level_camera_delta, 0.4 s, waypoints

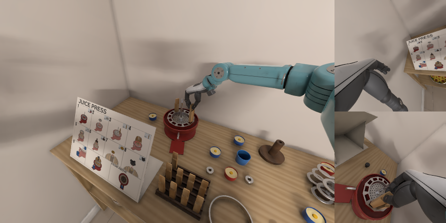R 121 379 542, 0 100 0, -76 0 65, 3, tips 15 38 124, 21 57 125, 4 56 125. L -493 161 137, 0 100 0, 34 0 -94, 96, tips 15 12 123, 21 -106 124, 4 -106 125. Base. Head -20 37. Camera 1429, 0 60 80, 100 0 0

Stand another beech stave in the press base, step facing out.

R500502500501493500497t501511497i500495498m501497499 L500500500 B500500500 E500500
